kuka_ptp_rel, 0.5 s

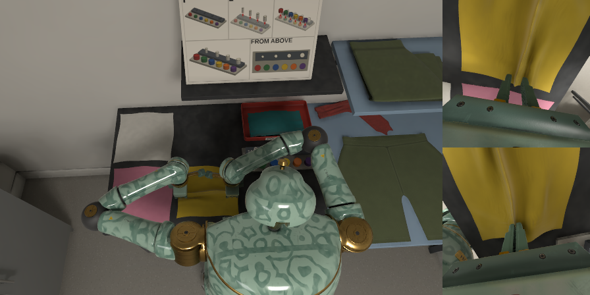R joints 116 -6 -103 105 120 -88 46, 365 92 35, 0 1 -100, 100 0 0, 2. L joints 84 74 -73 141 119 -112 13, 372 281 38, 0 -1 -100, -100 0 0, 21. Torso joints 172. Base. Camera -40 157 1197, 46 -3 -89, -6 -100 0

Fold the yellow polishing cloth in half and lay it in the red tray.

R: PTP_REL {A1 1.01, A2 0.09, A3 0.72, A4 0.05, A5 1.35, A6 -0.48, A7 -0.05}
R: GRIP(0.0)
L: PTP_REL {A1 -1.81, A2 -0.06, A3 -0.42, A4 -0.52, A5 -2.75, A6 1.49, A7 -1.21}
